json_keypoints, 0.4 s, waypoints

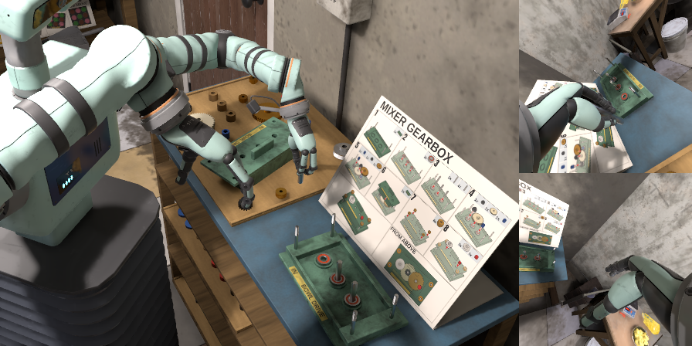R 433 -135 1312, 0 0 -100, 100 0 0, 81, tips 13 -10 103, 18 89 104, 3 90 105. L 428 277 1020, -1 1 -100, -79 61 1, 4, tips 12 -31 105, 21 -46 106, 5 -50 105. Base. Camera 711 -660 1848, -28 70 -65, 93 37 0
{"right": {"points": [432.9, -134.9, 1431.9, 382.3, -135.3, 1312.0, 482.9, -135.2, 1311.8], "thumb": [12.6, -10.3, 103.3], "index": [17.8, 89.0, 104.3], "middle": [3.4, 89.6, 105.3]}, "left": {"points": [429.2, 275.9, 1139.8, 418.0, 283.9, 1020.0, 437.2, 269.2, 1019.7], "thumb": [12.2, -31.3, 104.5], "index": [20.7, -46.2, 105.6], "middle": [5.2, -49.8, 105.1]}, "base": [0.0, 0.0, 0.000]}

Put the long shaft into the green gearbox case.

{"right": {"points": [432.8, -135.6, 1431.9, 382.2, -136.0, 1312.0, 482.8, -135.9, 1311.7]}, "left": {"points": [496.4, 208.7, 1125.1, 488.9, 215.9, 1005.2, 504.4, 203.3, 1005.1], "thumb": [13.3, -36.6, 103.1], "index": [19.6, -42.4, 104.2], "middle": [5.1, -47.8, 104.3]}}
